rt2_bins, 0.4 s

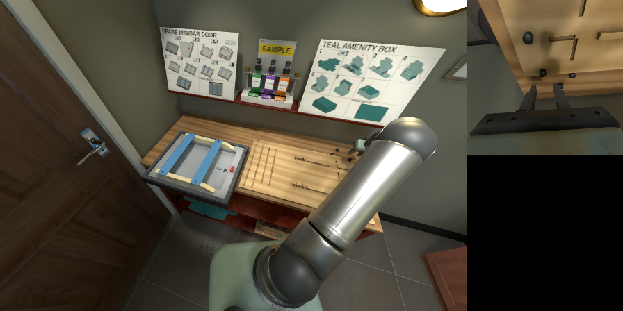R 524 -537 78, 40 -14 -90, 35 94 1, 34. Base. Camera 10 145 698, 65 -4 -75, -6 -100 0

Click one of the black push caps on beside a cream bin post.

0 129 124 122 127 128 128 176 128 128 128
